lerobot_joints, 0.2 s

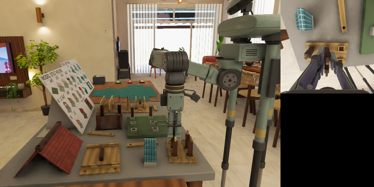R joints 9 107 -85 101 -73 91 -80, 581 344 78, 0 0 -100, -11 -99 0, 13. Torso joints 581. Base. Camera 742 996 384, -7 -97 -24, -100 7 -2
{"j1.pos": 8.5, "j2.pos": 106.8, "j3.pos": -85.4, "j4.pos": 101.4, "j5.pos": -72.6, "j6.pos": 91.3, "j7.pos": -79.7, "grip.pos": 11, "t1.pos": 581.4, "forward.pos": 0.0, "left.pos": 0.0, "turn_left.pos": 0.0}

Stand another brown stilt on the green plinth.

{"j1.pos": 11.1, "j2.pos": 107.3, "j3.pos": -84.0, "j4.pos": 101.5, "j5.pos": -71.8, "j6.pos": 92.5, "j7.pos": -82.2, "grip.pos": 6, "t1.pos": 581.4, "forward.pos": -0.2, "left.pos": 0.1, "turn_left.pos": 0.0}
